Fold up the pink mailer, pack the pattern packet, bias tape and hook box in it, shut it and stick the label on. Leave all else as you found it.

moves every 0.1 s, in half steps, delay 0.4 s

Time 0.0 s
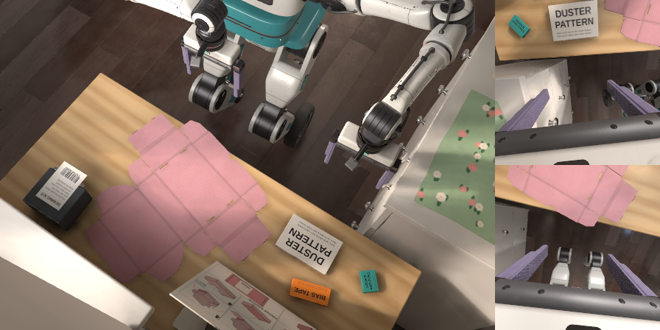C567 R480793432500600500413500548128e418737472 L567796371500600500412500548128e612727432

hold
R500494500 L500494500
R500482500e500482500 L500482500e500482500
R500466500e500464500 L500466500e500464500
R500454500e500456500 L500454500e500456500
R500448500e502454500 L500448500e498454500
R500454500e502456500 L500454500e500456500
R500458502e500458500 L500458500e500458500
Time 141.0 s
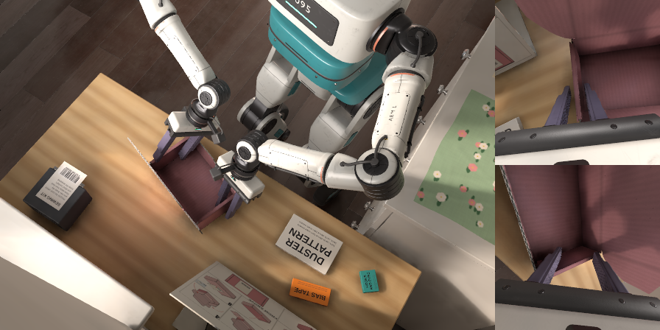C567 R449824392452584476422446468069e443740466 L487832357474593472436505577030e565738345

hold
hold
hold
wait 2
R501536506
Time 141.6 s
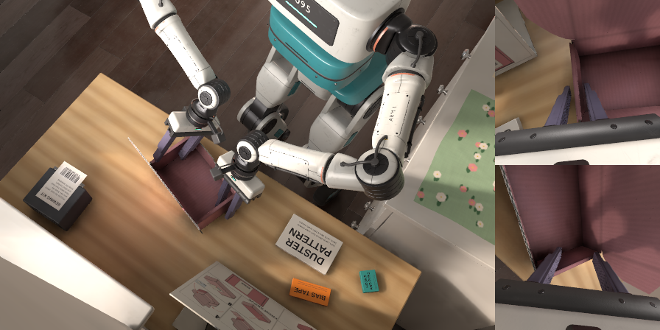C567 R449824392452584476422446468069e443740466 L487832357474592472436505577024e566738345

R503510503
R505490503
R504488501
hold
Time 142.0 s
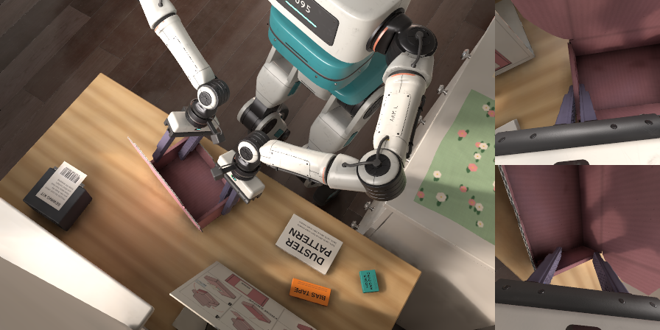C567 R449825392452584476422446468069e443740466 L486832358471592474437503578009e566738345

hold
hold
hold
hold
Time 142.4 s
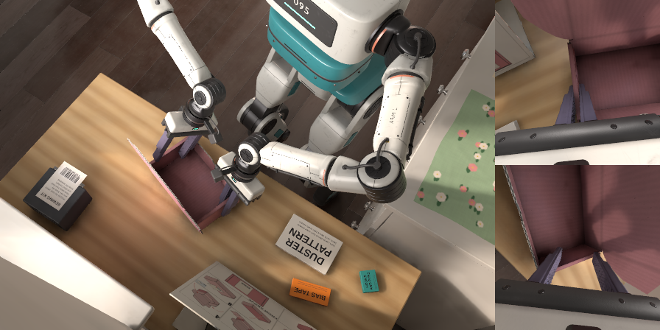C567 R449823392456587479420451466068e442738467 L486832357471592474437502577008e567738345

R502500501
hold
hold
R500500500
hold
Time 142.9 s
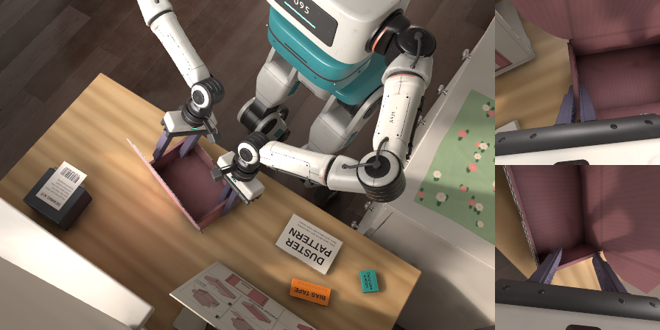C567 R449823392457588479419452466068e442738467 L486832357471592474437502577008e567738345

L505506497497498495528
hold
hold
hold
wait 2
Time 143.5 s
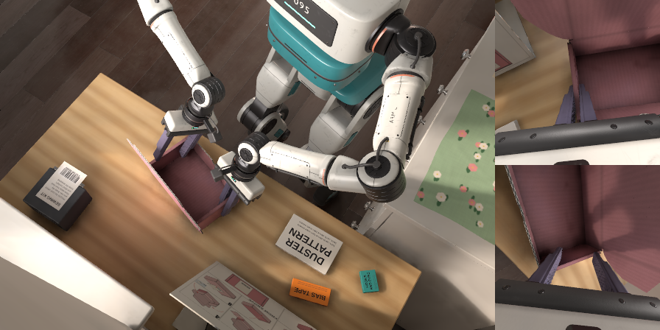C567 R450822392457588479419452466068e442738467 L486832357471592474437502577008e567738345

L500500500500500498512
L494488493494522493500
L486470485486556485512
L483458484477572481500
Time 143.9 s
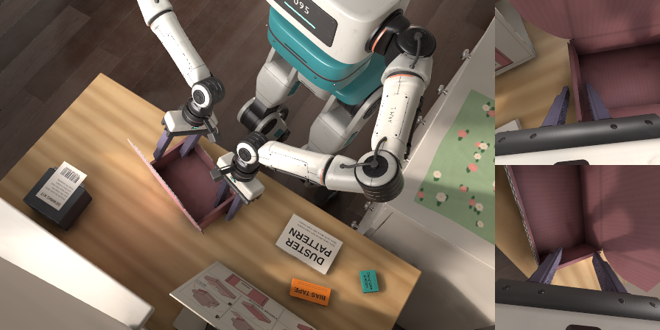C567 R450822392457588479419452466068e442738467 L487833356473592473436504577036e566738345

L486456487468572481508
L486462493464570480500
L484472496461570477500
L486486502465568476500
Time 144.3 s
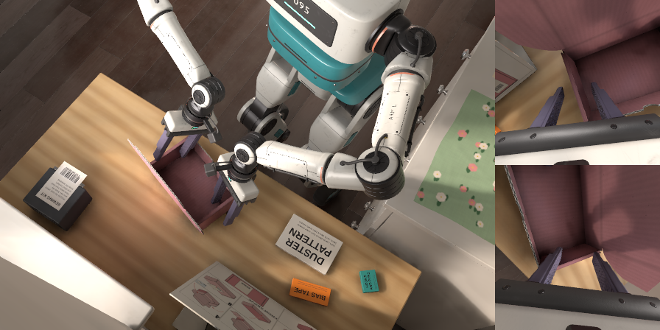C567 R450822392457588479419452466068e442738467 L485828354473592473460515590060e566735345

L487500507473564476500
L491510506482552478500
L497516503488534485500e482490511
L500532500494518493500
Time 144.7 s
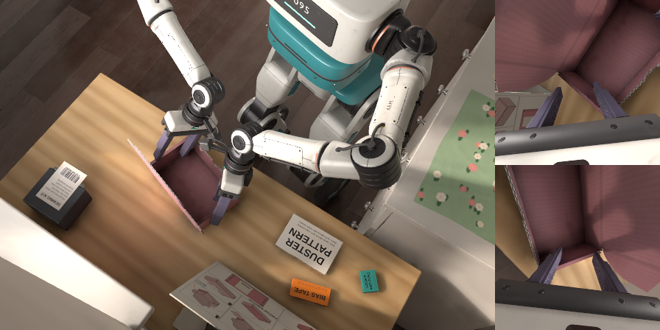C567 R450822392457588479419452466068e442738467 L482821353471588463515542589068e562726348

L503552495
L507554496501500498500
L508554498
L510552498
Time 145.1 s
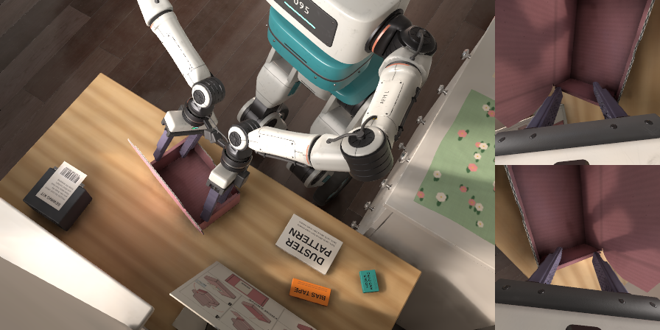C567 R450822392457588479419452466068e442738467 L480823354470588462550548572068e557723351

hold
hold
R500474498496500493496
R502446501492504485491
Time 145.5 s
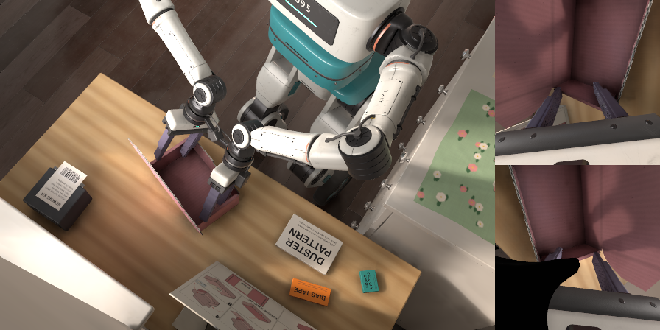C567 R450822393457588478419452467068e442738467 L479824354466584458549554569070e556725351

R502446508495516479500
R501466512499532473486
R494484516504550468500
R488496518509564463495
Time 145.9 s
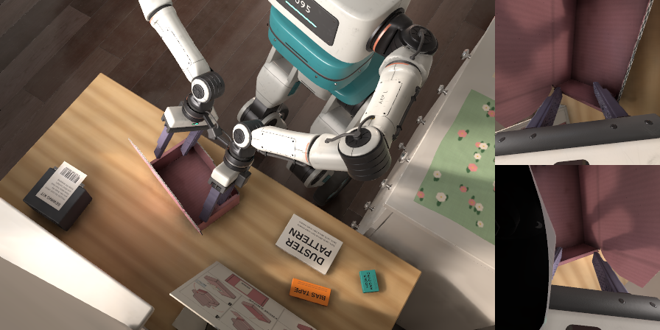C567 R451817393460588476417454468068e441737469 L479824354465584458548554569070e555725351

R485502522509570461500
R486504524504572460495
R484502525498572459500
R486502524492572459496
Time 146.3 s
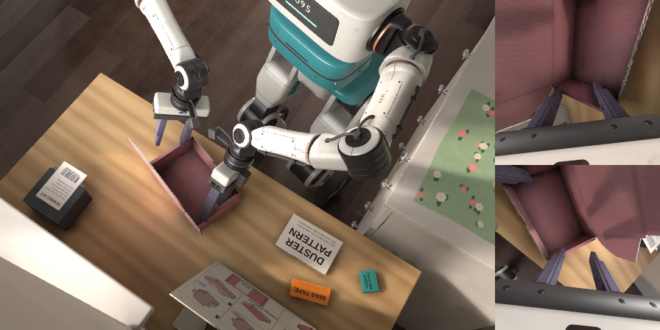C567 R451810397474596486404473496049e438734474 L479824354465584458548555568070e555725351

R485502522484572463500
R486504518483566467500
R490504509489540480500
R496504499496512493500
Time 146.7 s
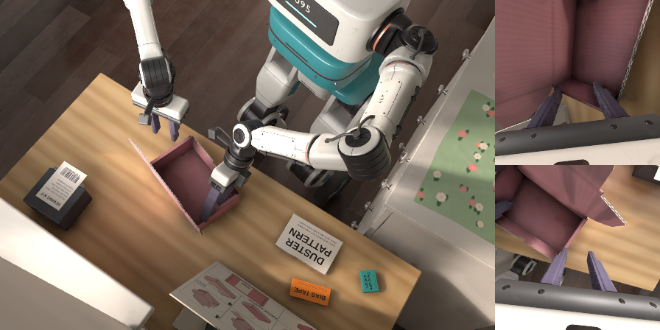C567 R448810403500600494412503548040e436737479 L479824354465584458548555568070e555725351

hold
hold
hold
hold
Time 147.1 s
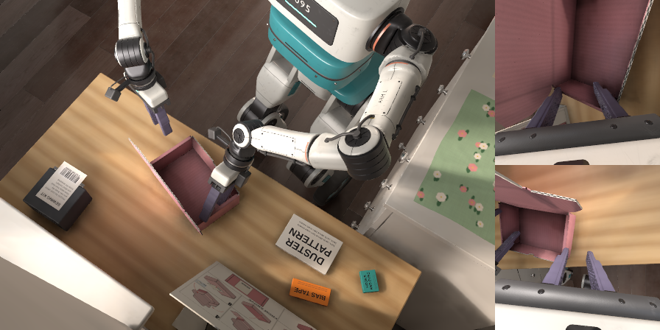C567 R447809407515597480440525576040e432742494 L479824354465584458548555568070e555725351

R494506493
R494508491
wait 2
R497504495
hold
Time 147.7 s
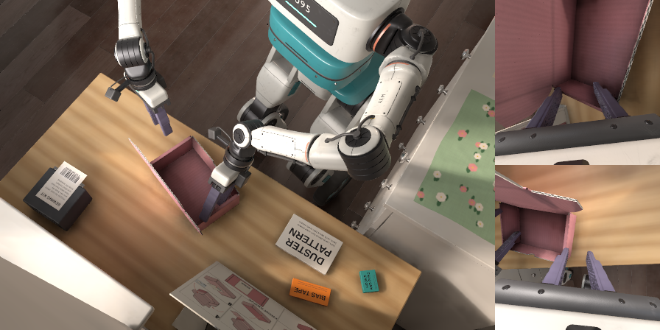C567 R446809407515597480439525576040e432742494 L479824354465584458548555568070e555725351

L510548499
L504526499
L498496499514498488500
L503484495522470505500
L510478489531434523492
L518492491536422528500
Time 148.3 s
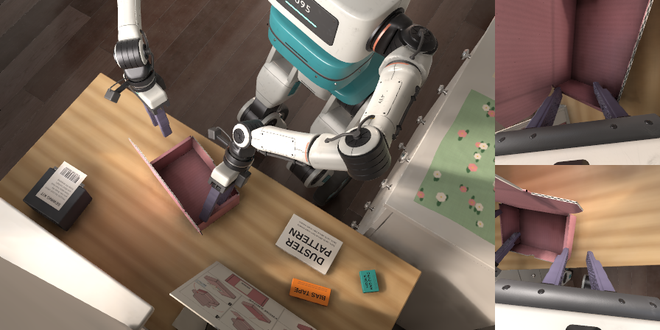C567 R446810407515597481439524576040e432742494 L479824354466584458549554569070e555725351

L518512497539426525480
L515528502538430521500
L512536507538430519478
L514538515530428519500
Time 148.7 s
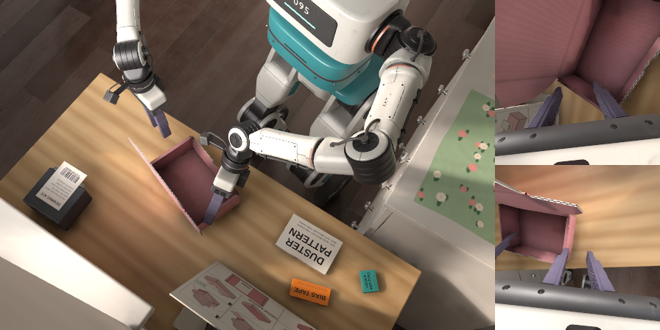C567 R446810406515597481439524576040e432742494 L480821352470588463519544588068e559725349

L517536518521426517500
L512524514511450512500
L503510505503480505474
hold
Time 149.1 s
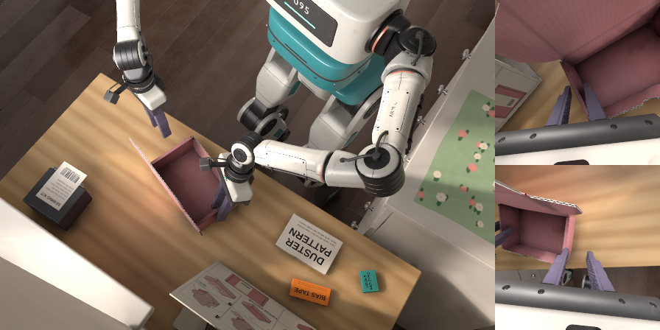C567 R446810406515597481439524576040e432742494 L484827353473592473462516591026e565732346

hold
hold
hold
L503514497
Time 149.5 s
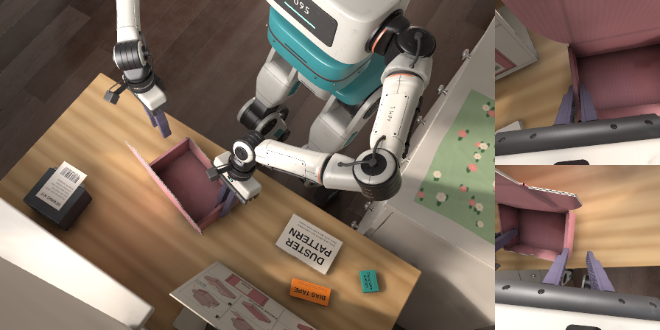C567 R446810406515597481439524576040e432742494 L485830356474592472435505576010e565737346

L503526497
L503526497
hold
hold
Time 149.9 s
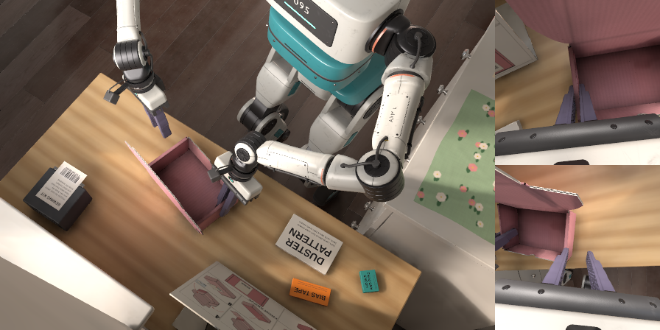C567 R446810406515597481439524576040e432742494 L485830356473592474436503576009e566738345

hold
R498502499 L503526495494502493506
L503528495
hold
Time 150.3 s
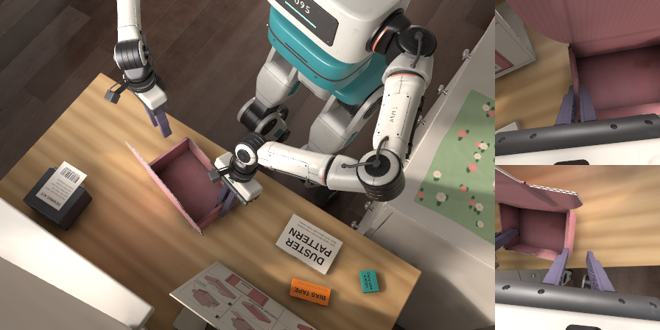C567 R446810406515597481439524576040e432742494 L485831356472592474436502576009e566738345

L503528495494500493513
hold
L498502499
hold
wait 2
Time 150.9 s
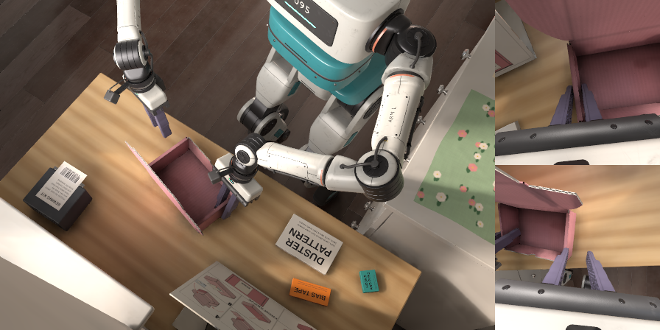C567 R446810406515597481439524576040e432743494 L486834356474593473436504576022e565739345

hold
L500496500500500500514
L500488500500506498526e500484498
L493474489492532492500
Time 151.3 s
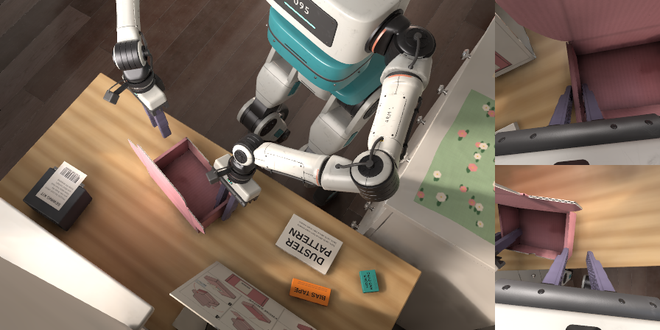C567 R446810406515597481439524576040e432742494 L485834355475593472436505576022e564739346

L484462479484558486530
L484456479477568481500
L484456487468570479508
L486464495464570478500
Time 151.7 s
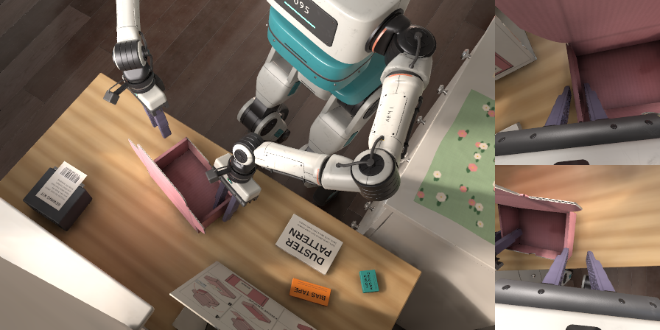C567 R446810406515597481439524576040e432742494 L485832355474593472440507580041e564738346

L485476498463568476500
L486492502469566475500
L487504507475562475500
L491510504485548481500
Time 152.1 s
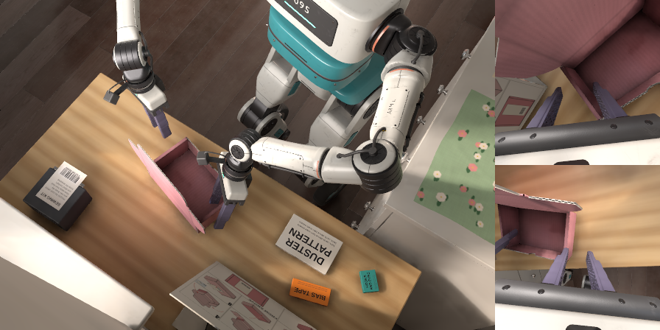C567 R446810406515597481439524576040e432742494 L482823352472590467489531594068e563729347

L496518501491530488500
L502538500494514493500
L504556499
L506552500
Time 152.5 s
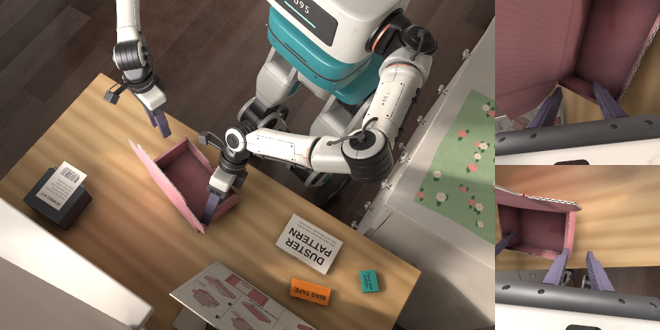C567 R446810406515597481439524576040e432742494 L479821352471588462540547579068e557724350

hold
L506548499
hold
hold
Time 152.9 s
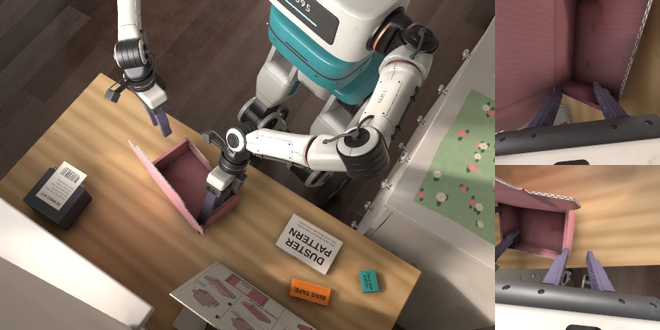C567 R446810407515597480439525576040e432742494 L478824352468585458548552571069e555726351

hold
L504506507
L503466514514502488491
L508432515
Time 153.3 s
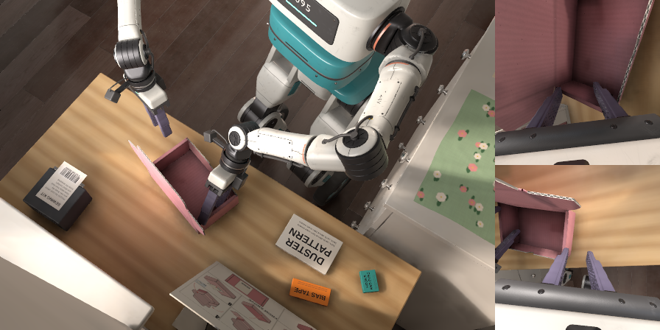C567 R446810407515597481439524576040e432742494 L478825352467584457547554570069e554726351

L524420513508492498500e529444501
L542448504510462498506
L556478494512432497512
L564492490514420497500
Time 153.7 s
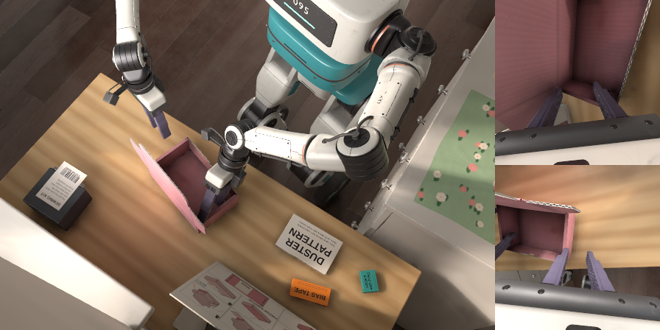C567 R446811406515597481440524576040e432742494 L478820353470587460549549571066e555723351

L569496489514416497517
L572500484514416497500
L574504481512418499507
L575506479511418503500e537504484
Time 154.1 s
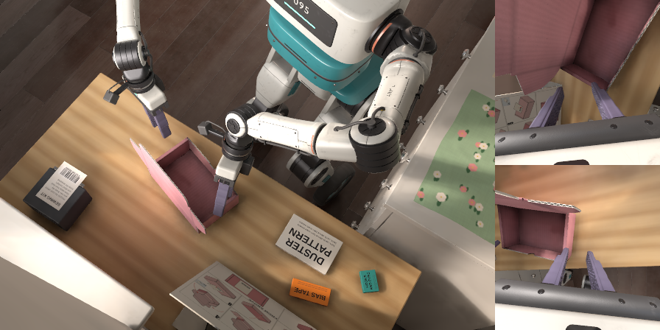C567 R446810406515597481439524576040e432742494 L488810354485590459522543588071e559715352

L577506476512418505507e551504481
L576506474512418505500e561508478
L576510474512418507507
L574510473508418508500
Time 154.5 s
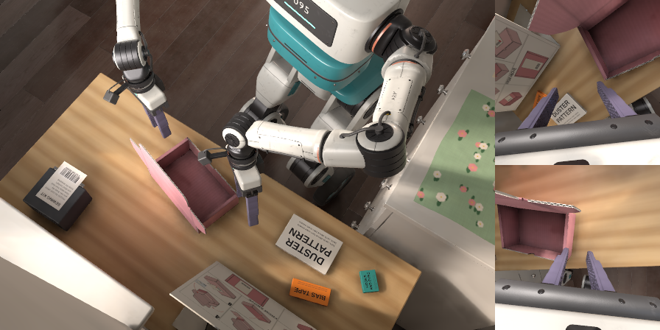C567 R446810406515597481439524576040e432742494 L505810350510594468464534587086e562717350

L574512473505416511507
L572512473503418512500
L569514470501418512505e596530494
L564514469499418513500
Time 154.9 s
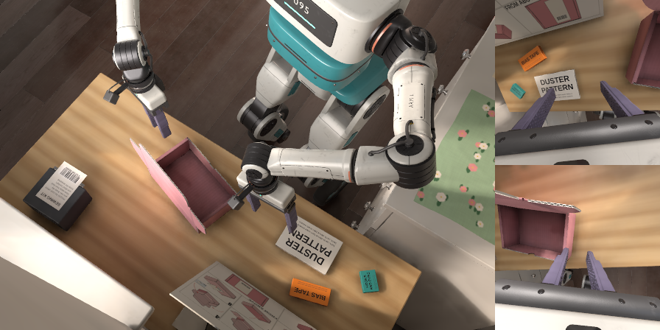C567 R446810406515597481439524576040e432742494 L521812345519597487417523550100e576718345

L561516470499418511506
L552516470495418512500
L545516474494424510500
L527510485495454505500
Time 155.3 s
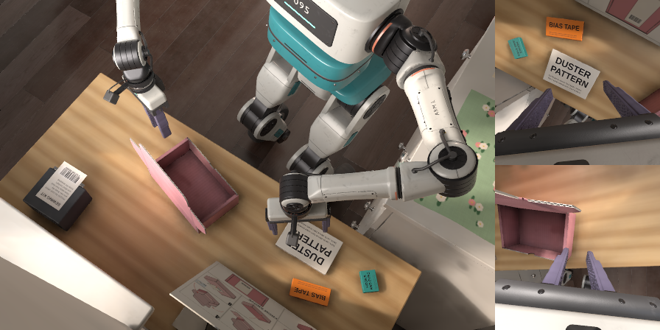C567 R446810406515597481439524576040e432742494 L537814339514599500401514490112e596723343

L509504494498484500500
L500500500500498500500
hold
hold
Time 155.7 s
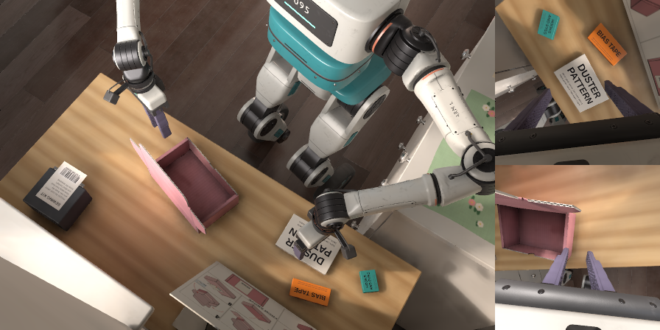C567 R446810406515597481439524576040e432742494 L548818333505600502422505437118e614729346

hold
hold
L500498500
hold
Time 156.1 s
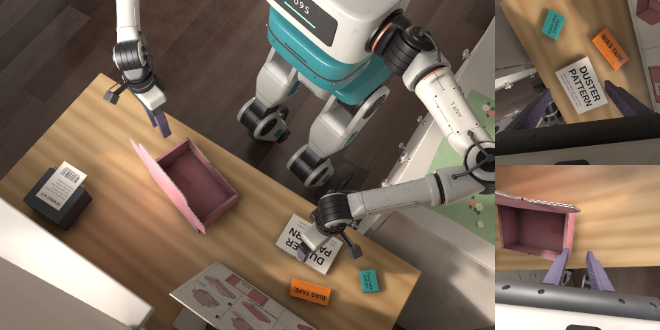C567 R446810406515597481439524576040e432742494 L549818333505600502424505435118e616730346

L500498500
hold
hold
hold
L520508489497466505504
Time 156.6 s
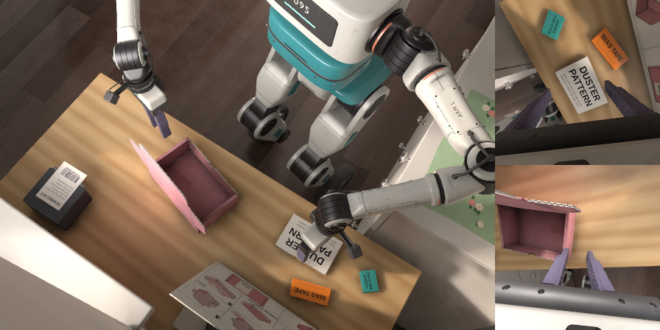C567 R446810406515597481439524576040e432742494 L548817333505600502424505435118e616730346

L536514479494436508500
L529510482496454507500
L509504494499484502500
hold
hold
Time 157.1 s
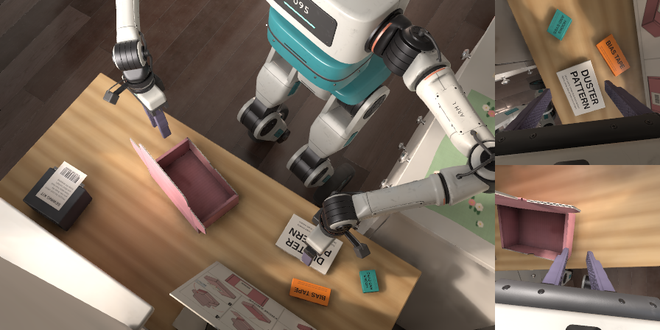C567 R446810406515597481439524576040e432742494 L551818331502600501437502423118e619730347

hold
hold
hold
R488488503504526501500 L498536500500500500497
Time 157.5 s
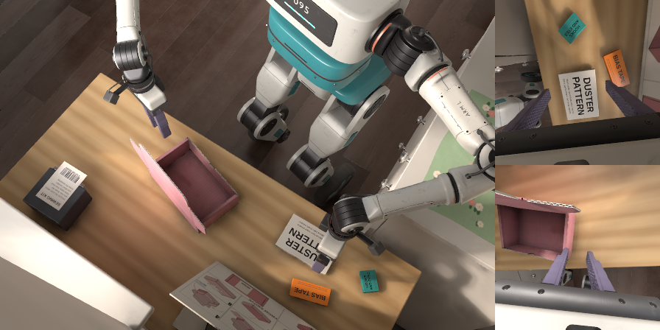C567 R446810406515597481439524576040e432742494 L554819330500600500448500415122e623732349

R474476504507550502497 L496572501e485520491
R468470506509556504500 L498574500
R469470508509556504500 L498554500500500500497
R467468508509558502500 L500530498
R465466509509558502497 L500510500499500502497
R463464507510558499500
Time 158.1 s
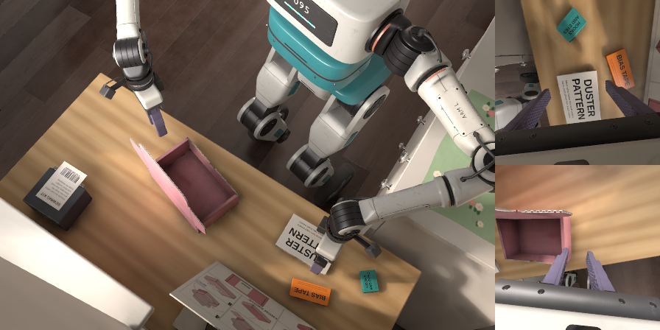C567 R443808406511598481455522586040e432740494 L553827330501600500448500415119e621734348

R465464507510558499497 L500494500500500500497
R465464507510556498500 L496468501
R463466509508556498497 L491440504500502500497
R465466509508556498500 L469430516500504500500
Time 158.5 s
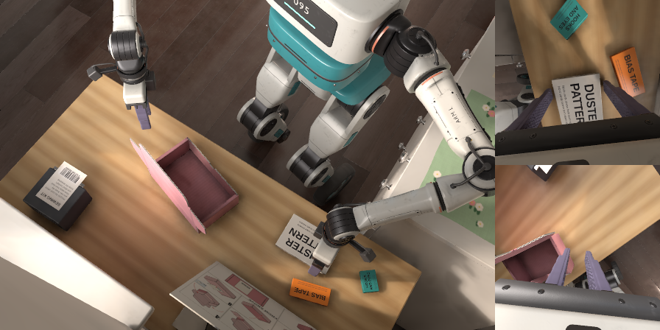C567 R436800408501599485496515599034e432735493 L553835330500600500448500415113e619736347

R469470508509558496500 L443434529498508499497
R470472505507558494500 L418446542497512497500
R470476505507552496500 L401454550497514497497e405468477
R482484503503532497500 L394464554495512497500e392464482
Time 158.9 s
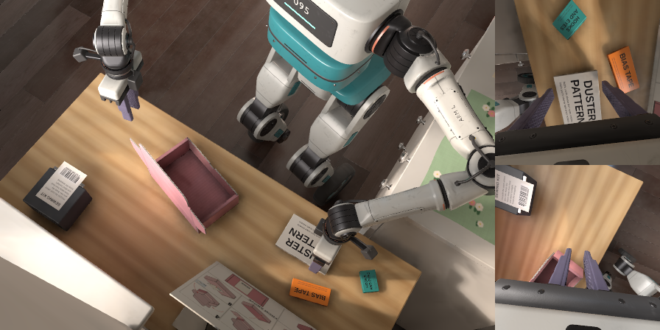C567 R428792410498600493539508592028e433731490 L552828330500600500447500415107e621735348

L392472554496512499497e386472490
L391478557498512500500e386478500
L389482557498512500497
L388488555496512499500
